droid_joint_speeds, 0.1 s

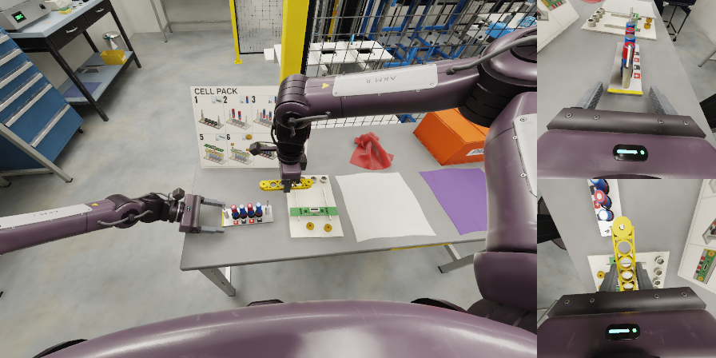R joints 109 25 -115 100 -71 13 76, 477 -95 132, 0 0 -100, 100 -4 0, 31. L joints 76 57 -122 93 -5 40 -133, 444 120 20, 1 -89 -46, -100 -1 0, 84. Torso joints 770. Base. Head -6 53. Camera 131 -6 623, 60 -6 -80, -10 -100 0

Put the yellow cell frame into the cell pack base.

[-0.07, -0.43, 0.13, -0.13, 0.02, 0.03, 0.30, 1.00, -0.01, -0.01, 0.00, -0.01, 0.01, 0.00, 0.00, 0.24, 0.004, 0.000, 0.000, 0.00, 0.00, 0.00]
